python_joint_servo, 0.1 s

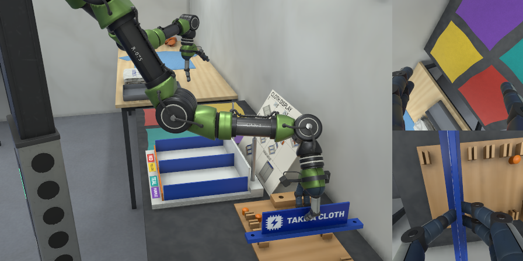R joints 37 21 68 -35 -79 -103, 477 -579 149, 3 6 -100, 34 94 7, 0, tips 0 -8 144, 12 9 146, -12 9 146. L joints 19 41 60 0 -110 -1, 714 437 295, 48 16 -87, -82 -27 -50, 126, tips 0 75 145, 12 -74 147, -12 -74 147. Torso joints 837. Base. Camera -207 -1196 795, 44 80 -41, 87 -49 -2
right.servo_j([0.638, 0.369, 1.179, -0.611, -1.377, -1.791])
right.gripper.move(0.000)
right.move_thumb(0.000, -0.008, 0.144)
right.move_index(0.012, 0.009, 0.146)
right.move_middle(-0.012, 0.009, 0.146)
left.servo_j([0.332, 0.707, 1.050, -0.002, -1.928, -0.016])
left.gripper.move(0.126)
left.move_thumb(0.000, 0.075, 0.145)
left.move_index(0.012, -0.074, 0.147)
left.move_middle(-0.012, -0.074, 0.147)
torso.move(0.837)
base.move(0.000, 0.000, 0.000)

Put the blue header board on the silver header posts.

right.servo_j([0.619, 0.332, 1.378, -0.587, -1.499, -1.903])
right.move_thumb(0.000, 0.013, 0.132)
right.move_index(0.012, -0.007, 0.138)
right.move_middle(-0.012, -0.008, 0.137)
left.servo_j([0.332, 0.707, 1.049, -0.002, -1.928, -0.017])
